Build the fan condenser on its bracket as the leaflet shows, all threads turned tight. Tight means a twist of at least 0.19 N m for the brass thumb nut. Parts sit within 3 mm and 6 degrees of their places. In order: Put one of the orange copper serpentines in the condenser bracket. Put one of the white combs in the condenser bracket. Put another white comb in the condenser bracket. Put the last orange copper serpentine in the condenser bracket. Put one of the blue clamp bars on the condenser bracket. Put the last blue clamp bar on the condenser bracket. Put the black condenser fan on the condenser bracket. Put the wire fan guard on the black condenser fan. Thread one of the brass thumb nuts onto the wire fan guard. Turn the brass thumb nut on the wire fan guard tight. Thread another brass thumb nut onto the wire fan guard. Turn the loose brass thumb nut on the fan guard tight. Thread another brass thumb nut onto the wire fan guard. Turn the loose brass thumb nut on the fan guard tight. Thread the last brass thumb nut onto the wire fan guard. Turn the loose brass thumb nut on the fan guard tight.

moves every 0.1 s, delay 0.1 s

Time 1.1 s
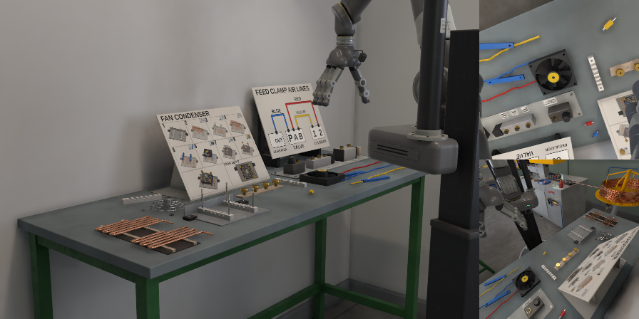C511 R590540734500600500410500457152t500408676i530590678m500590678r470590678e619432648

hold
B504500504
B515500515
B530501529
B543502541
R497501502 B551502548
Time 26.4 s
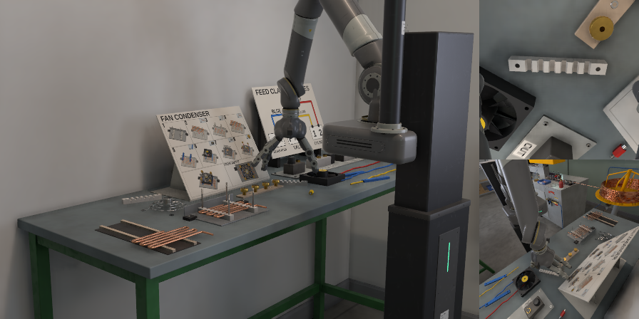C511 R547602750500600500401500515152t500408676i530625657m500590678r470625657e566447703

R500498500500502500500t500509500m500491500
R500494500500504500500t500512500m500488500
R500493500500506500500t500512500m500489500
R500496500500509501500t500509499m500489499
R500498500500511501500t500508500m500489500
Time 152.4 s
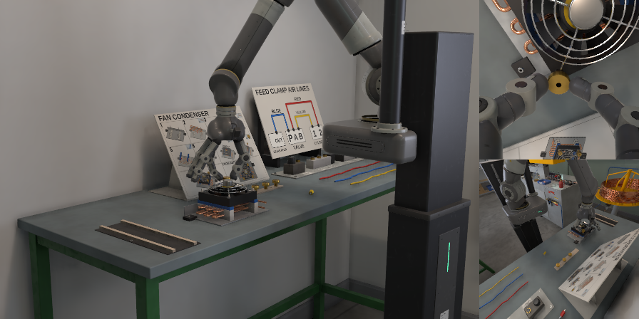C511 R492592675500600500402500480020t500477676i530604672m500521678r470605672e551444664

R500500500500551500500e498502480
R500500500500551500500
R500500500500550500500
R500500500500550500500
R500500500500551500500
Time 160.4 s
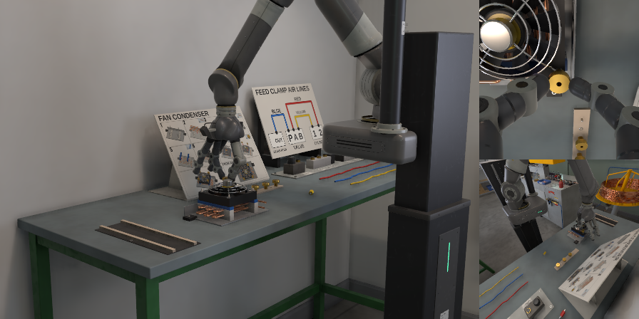C511 R492592675500600500438500578019t500478676i530604672m500520677r470604671e550445654

R500500500500551500500
R500500500501551500500
R500501500501551500500e496507475
R500501500500551500500
R500500500500551500500
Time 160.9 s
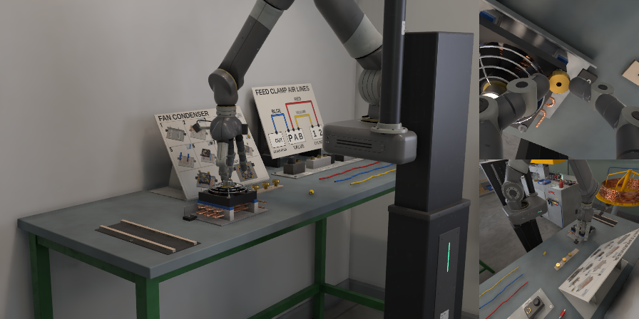C511 R492592675500600500523500597019t500478676i530604672m500520677r470604671e548448643

R500501500500550500500
R500501500500551500500
R500500500500547500500
R500501500501528500500
R500501500500509500500
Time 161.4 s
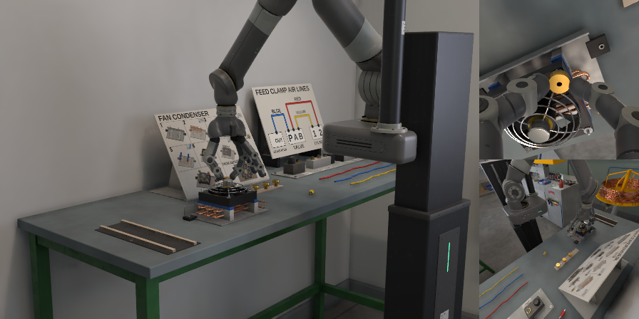C511 R492592675500600500595500531019t500478676i530604672m500521678r470604672e546453631

R500500500500501500500
hold
hold
R500500500t500503499m500496499
R500499500t500501500m500499500
R500498500t500499500m500501500
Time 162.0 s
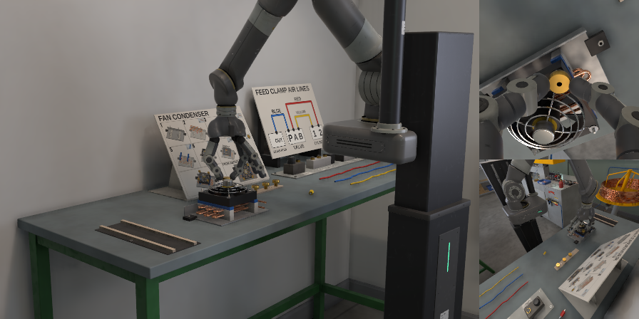C511 R492592675500600500596500528019t500478676i530604672m500521678r470604672e546453629

R500497500500496500500t500498500m500502500
R500498500500478500500t500497500m500503500
R500500501500458500500t500496500i500501499r500501499
R500500501500450500500i500511493r500511493
R500499500500449500500i500515490r500514491
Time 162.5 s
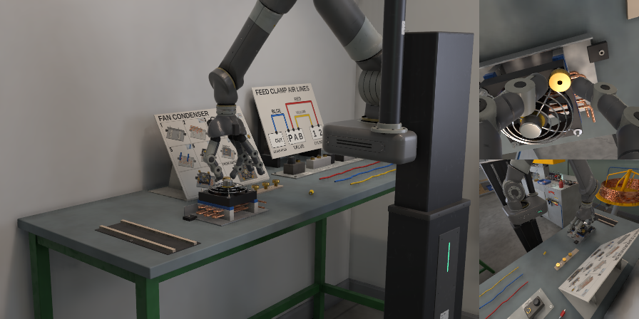C511 R492591675500600500581500559025t500475676i530604672m500524678r470604671e547451634

R501499500500449500500i500516489r500513491
R501500500500449500500i500510492r500511492
R500500500500449500500i500506495r500508494e502495518
R500500500500449499500i500504497
R500500500500449499500i500504496r500502498
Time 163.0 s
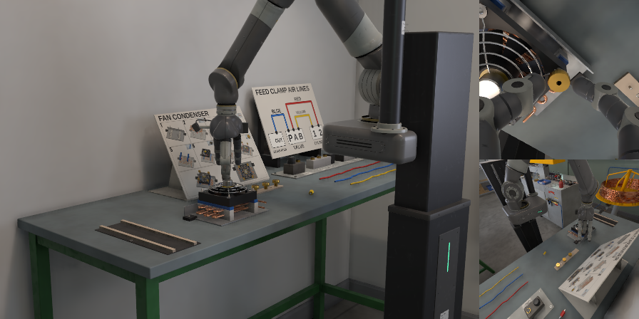C511 R492591675500600500494500600027t500474676i530621660m500524678r470623659e549446646

R500499500499449500500
R500499501499449500500
R501500501500449500500i500504496r500503497
R500500500500449500500
R500500499500450500500
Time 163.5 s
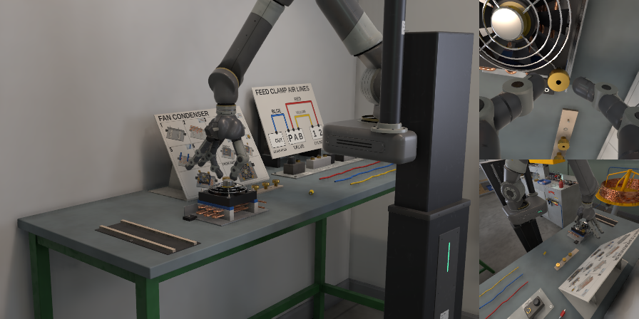C511 R492591675500600500412500548027t500474676i530621660m500524678r470622660e551444657

R500500500500450500500
R501500501500449500500e502500514
R500500501500449500500
R500500500500449499500
R500500500500449499500
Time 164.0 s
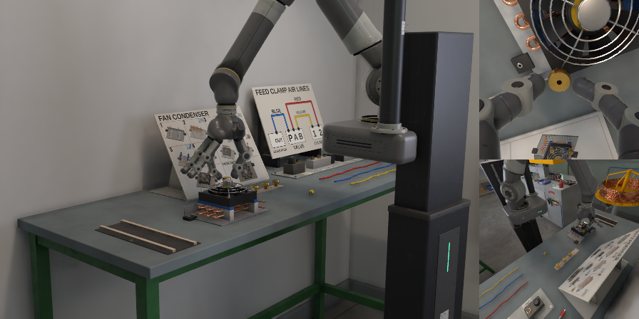C511 R492591675499600500412500453027t500474676i530622660m500524678r470622659e552444666

R500500500499449500500
R500500500499449500500
R501500501500450500500
R500500500500450500500
R500500500500449500500e502501512
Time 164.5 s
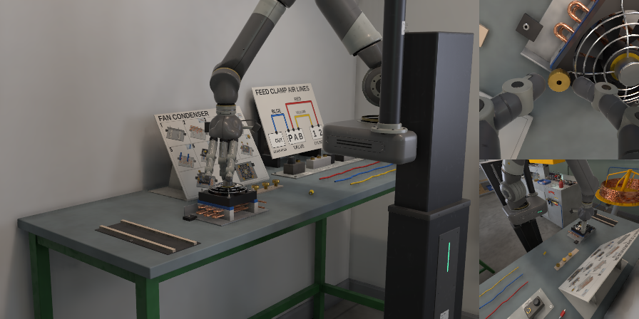C511 R492591675500600500493500400027t500474676i530622660m500524678r470622659e553444675

R500500501500449500500
R500500500500449500500
R500500500500449500500
R500500500500453500500
R500500500500471500500
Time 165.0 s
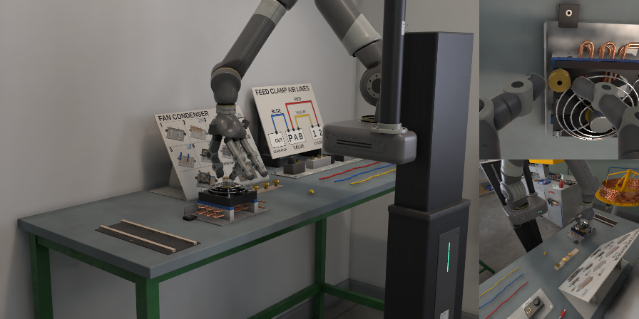C511 R492591675500600500574500433027t500474676i530622660m500524678r470622659e554446684

hold
hold
hold
R500501500t500505500i500503497m500495500r500502498
R500503500
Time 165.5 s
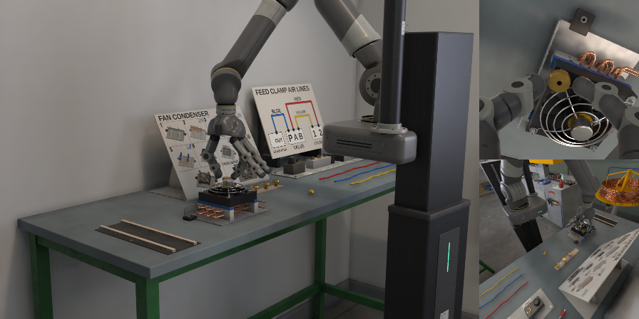C511 R492591675500600500593500463027t500474676i530622660m500524678r470622659e555446686

Rt500505500m500495500
Rt500505500m500500499
Rt500502499i500503497m500495498
R500501500500503500500t500503498i500499500m500493497r500499501
R501501500500522500500i500497502m500492498r500496503
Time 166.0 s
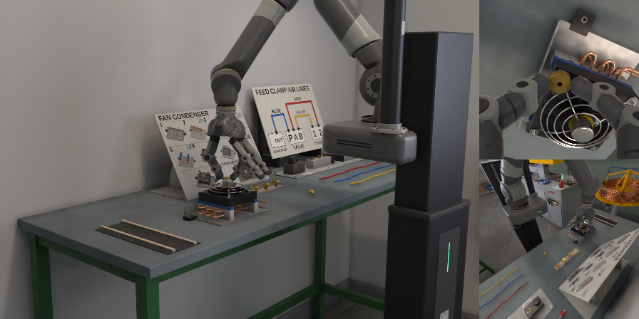C511 R492592675500600500592500462020t500478676i530620661m500522678r470621660e554447686

R501500500500542500500t500503499i500496503r500495504
R500500500500550500500r500495504
R500500500500552500500t500504499i500501499r500494505e497496481
R500500500500552500500i500502499
R500500500500551500500r500497502
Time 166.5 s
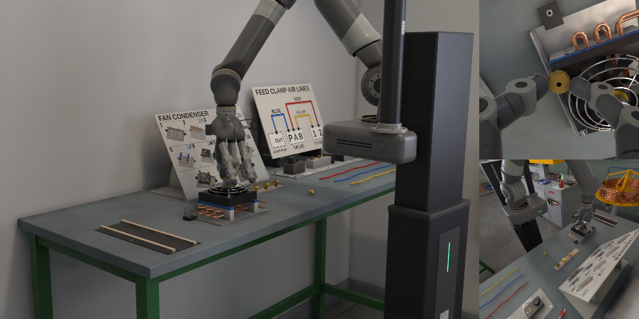C511 R492592675500600500533500406019t500477676i530611668m500520678r470614666e553445679

R500500500500551500500
R500500500500551500500
R500500500500551500500r500498501
R500500500500551500500
R500500501500551500500i500499500r500497502
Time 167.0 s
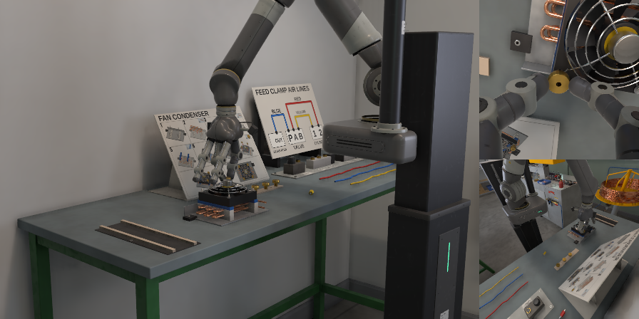C511 R492592675500600500438500421019t500477676i530614666m500520678r470611668e552444671

R500500500500551500500r500496502e498500480
R500500500500550500500i500498501
R500500500501550500500i500495503
R500501500500551500500i500493504r500497501
R500501500500551500500
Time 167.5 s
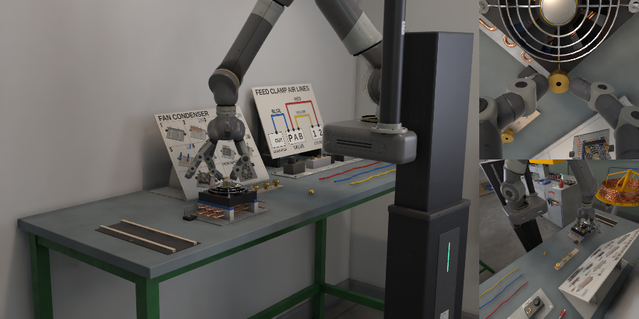C511 R492592675500600500400500509019t500477676i530610668m500520678r470606670e551444661

R501500500500551500500
R500500500500551500500
R500501500500551500500
R500501500500551500500
R500500500500551500500e497505477
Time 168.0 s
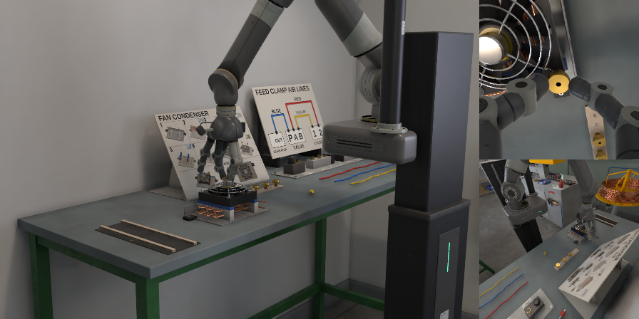C511 R492592675500600500454500589019t500477676i530605671m500520678r470604671e549446652

R500500500500551500500
R500501499500551500500
R501501500500551500500
R501501500500551499500
R500501499500551499500
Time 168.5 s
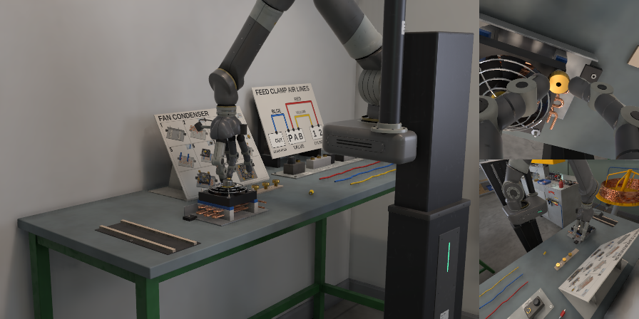C511 R492592675500600499551501586018t500478675i530605671m500520678r470604671e548449640

R500501499501550500500
R500501500501547500500
R500501500500529500500
R500501500500509500500
hold
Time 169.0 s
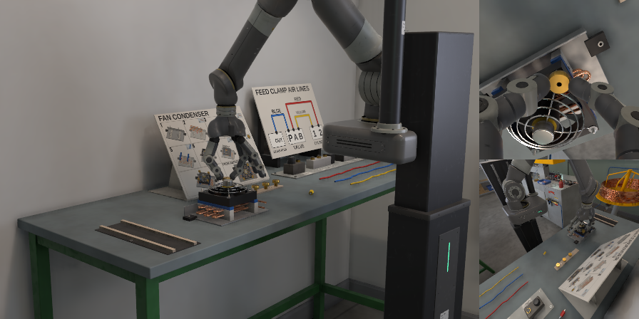C511 R492592675500600500596500528018t500478675i530605671m500520678r470604671e546454629

hold
R500500499t500502499m500497499
R500499500t500499500m500499500
R500498500t500498500m500502500
R500498500500496500500t500497500m500503500
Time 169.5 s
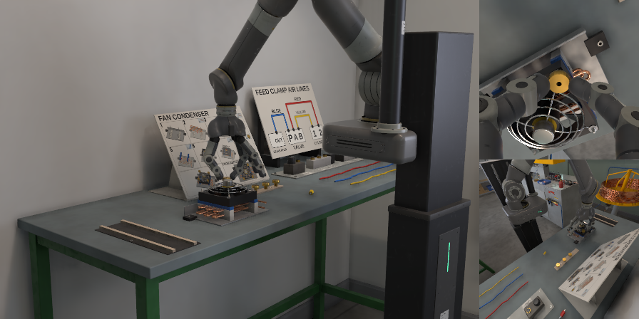C511 R492592675500600500596500528019t500478675i530605671m500521678r470604671e546454628

R500498500500478500500t500497500m500503500
R500499500500458500500i500503498r500504498
R500500501500450500500t500498500i500511493r500511493
R501500500500449500500i500513491m500501500r500513492
R500499500500449500500i500514490r500512492
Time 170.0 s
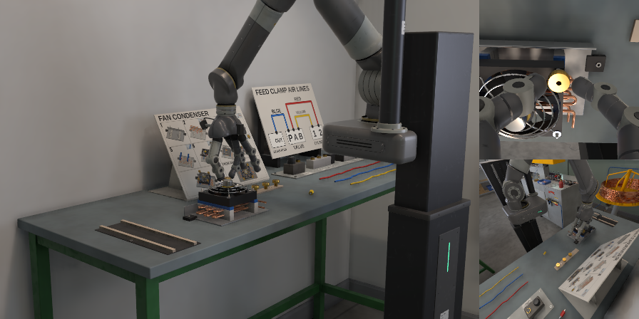C511 R492591675500600500568500573025t500475675i530608669m500523678r470607669e548450636

R500499500500449500500t500499500i500510493r500510493
R500500500500449500500i500507495r500508494e502495519
R500500500499449500500
R501500500500449500500i500501499r500503498
R501499501500449500500
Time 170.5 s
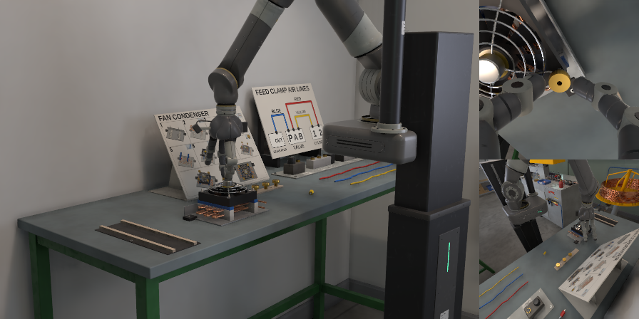C511 R492591675500600500474500597027t500474676i530624658m500524678r470624658e549446648

R501500500500449499500
R500500500500449500500
R499500500499449500500
R500499501500449500500
R501500501500450500500e502499513
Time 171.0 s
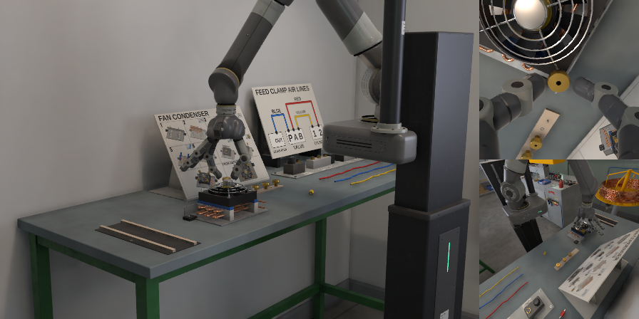C511 R492591675500600500405500530027t500474676i530625657m500524678r470624658e551444659

R501500500500450499500
R500500500500449500500
R500500500500449500500
R500500500500449500500
R500500500500449500500
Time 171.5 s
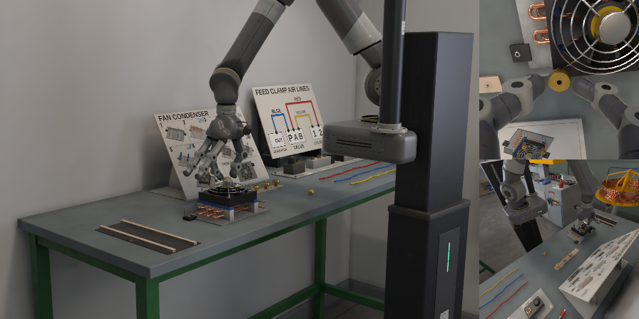C511 R492591675500600500430500428027t500474676i530625657m500524678r470624658e552444667

R500500501500449500500
R500500501500449500500
R500500500500450500500
R500500500500450499500e501502513
R501500500500449499500
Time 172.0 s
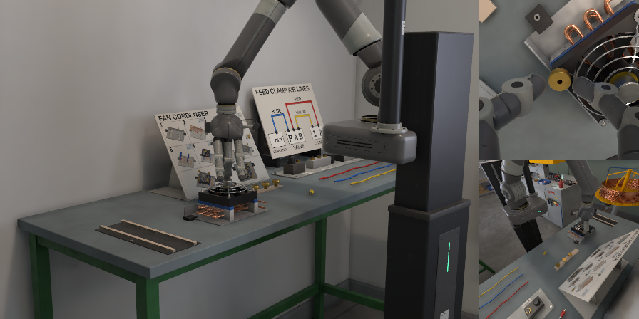C511 R492591675500600500522500403027t500474676i530625657m500524678r470624658e554444677

R500500500500449500500
R500500500500449500500
R500500500499453500500
R500500500499472500500
R500500500500491500500
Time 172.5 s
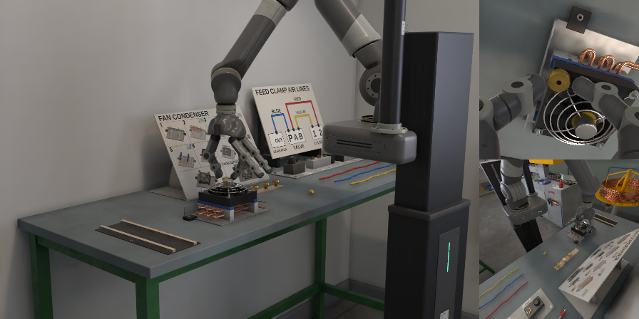C511 R492591675500600500592500460027t500474676i530625657m500524678r470623658e555446686

hold
hold
R500502501t500503500m500496500
R500503501t500504500m500495500
R500502500
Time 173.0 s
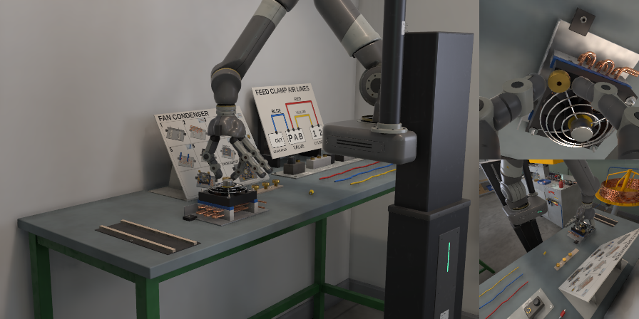C511 R492592675500600500593500463025t500474675i530625657m500523678r470623658e554446686

Rt500504500m500499500
Rt500504500m500501500
R500500500500504500500t500501500m500498499
R500501500500522500500t500502499i500497503m500492498r500499501
R500501500500541500500i500493506r500495504e498496484
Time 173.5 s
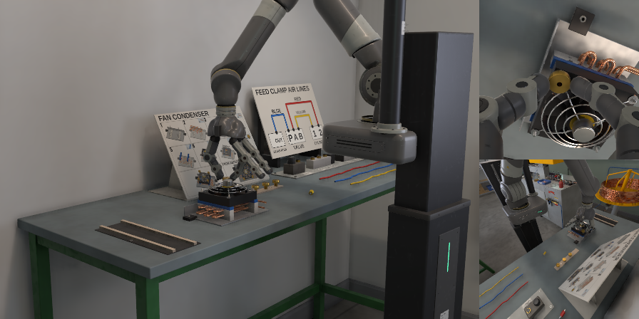C511 R492592675500600500590500456020t500478676i530625657m500522678r470623658e554447686

R500500500500550500500t500503499i500493506r500493506
R500500500500552500500i500493506r500493506
R500500500500551500500i500493505r500493505
R500500500500551500500r500496503
R500500500501551500500
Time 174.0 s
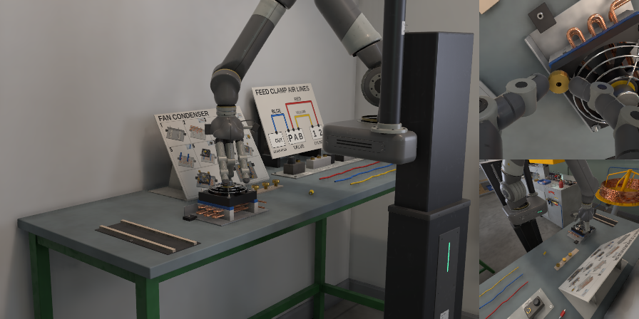C511 R492592675500600500514500401019t500478676i530614666m500520678r470614666e553445678

R500500500501551500500i500495503r500496502
R500500501500551500500i500494504r500496502
R500500501500551500500e497499482
R500500501500551500500i500495503m500494498r500495503
R500500500500551500500
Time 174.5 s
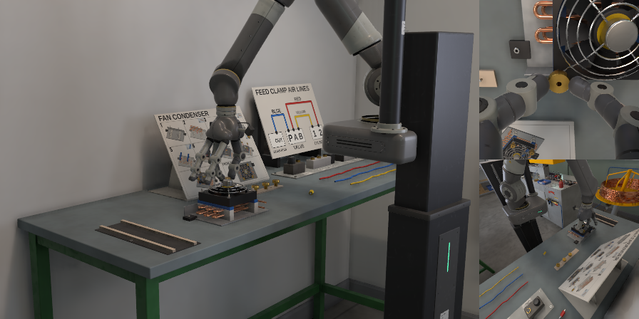C511 R492592675500600500424500435019t500478676i530607670m500520678r470609668e552444668

R500500500500551500500
R500500500500551500500
R500500500500551500500
R501500500500551500500
R501500500500551500500e497503479
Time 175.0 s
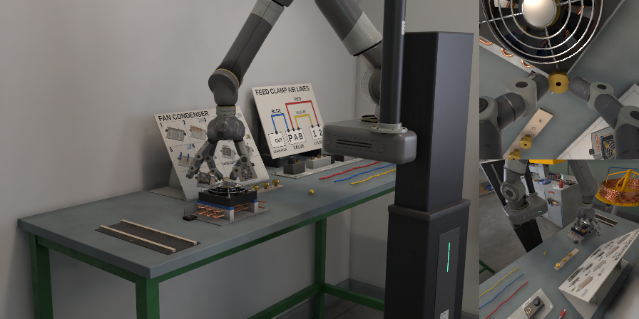C511 R492592675500600500404500529019t500478676i530605671m500520678r470606671e550444659

R500500500500551500500
R500500500500551500500
R501500500500551500500
R501501500500551500500
R500501500500551500500
